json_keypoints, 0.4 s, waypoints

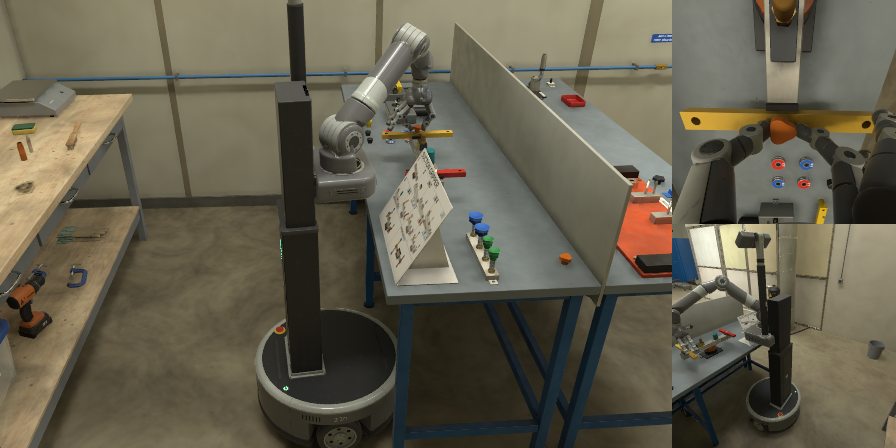R 458 497 158, 0 0 -100, -99 12 0, 28, tips 0 -28 175, 30 116 164, 0 24 177, -30 115 165. Base. Camera -217 -1758 1078, 12 85 -51, 99 -15 -1
{"arm": {"points": [458.1, 496.5, 278.4, 481.9, 494.0, 158.3, 433.9, 499.7, 158.4], "thumb": [0.0, -27.6, 175.2], "index": [30.3, 115.6, 163.9], "middle": [0.0, 24.0, 177.0], "ring": [-30.3, 114.9, 164.5]}, "base": [0.0, 0.0, 0.000]}

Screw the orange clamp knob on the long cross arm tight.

{"arm": {"points": [458.8, 498.8, 279.2, 468.4, 485.6, 159.1, 448.9, 512.7, 159.2], "thumb": [0.0, -6.9, 167.3], "index": [30.3, 102.8, 172.4], "middle": [0.0, -6.9, 163.1], "ring": [-30.3, 102.1, 173.0]}, "base": [0.1, 0.1, 0.000]}
